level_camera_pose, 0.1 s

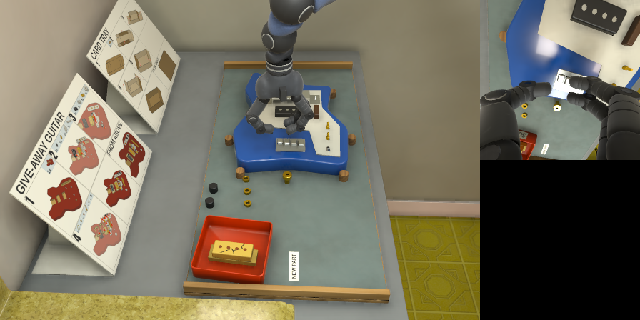R 62 812 1008, 1 100 0, 99 -1 15, 26, tips 0 -25 159, 15 24 160, -15 23 160. Base. Camera 911, -3 67 74, 100 5 0
R516703502501600500599499515026t500500500i500500500m500500500 B500500500

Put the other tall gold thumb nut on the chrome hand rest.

R517703490501600500600499506027t500499499
